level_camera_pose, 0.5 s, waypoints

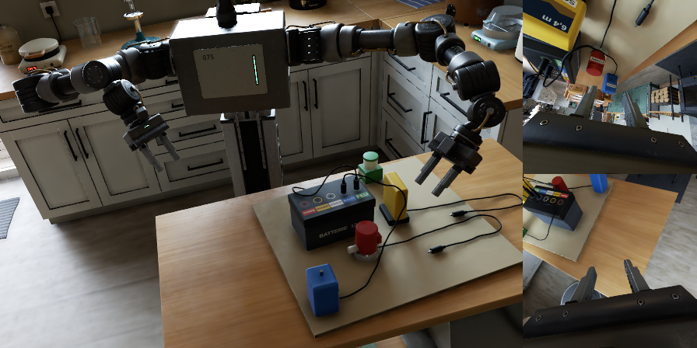R -338 695 1046, 48 78 -41, -64 0 -76, 50. L 317 728 887, -65 68 -34, 46 0 -89, 46. Base. Camera 939, -7 59 80, 99 12 0
R415674512548578459436500424050 L579682472435568466546500411046 B500500500

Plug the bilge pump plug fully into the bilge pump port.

R415674512548578460436500423050 L594705469435568466546500411046
